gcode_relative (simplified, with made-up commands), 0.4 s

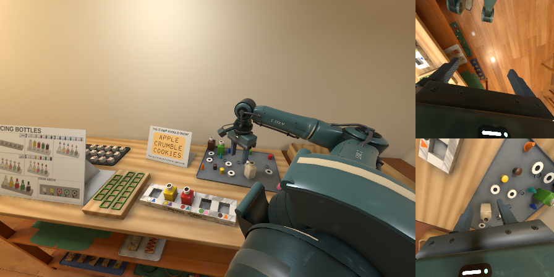R 300 -493 150, 0 0 -100, 96 -28 0, 54. L 316 156 280, 0 0 -100, 0 100 0, 110. Base. Head -48 31. Camera 89 -67 520, 57 -63 -52, -74 -67 0

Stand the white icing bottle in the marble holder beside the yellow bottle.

T1 G91 G1 X-30.5 Y-60.0 Z-16.3 A0.3 B0.0 C-10.3 S54.3
